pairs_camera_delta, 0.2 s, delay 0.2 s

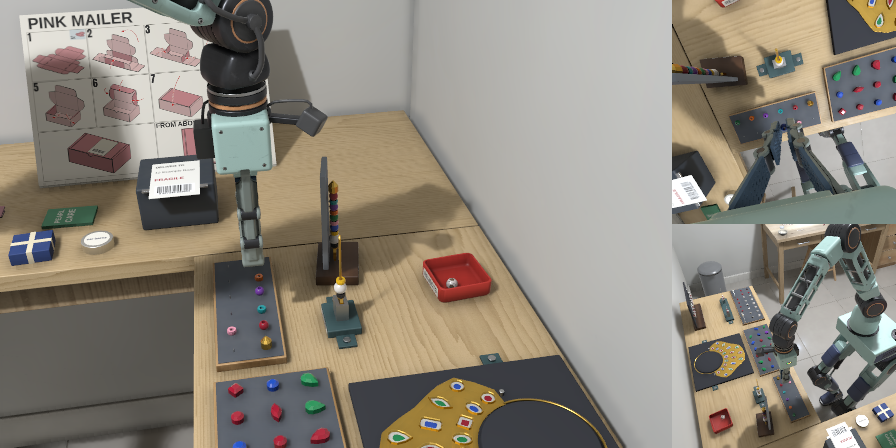R -103 27 866, 2 85 52, 16 51 -84, 11. Base. Camera 594, -2 -85 -52

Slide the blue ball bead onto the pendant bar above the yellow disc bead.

position x=+72 y=-53 z=-33 rotation rx=-0.1 ry=-0.1 rz=+0.1 grip=-5 | base forward=+0 left=+0 turn_left=+0.0
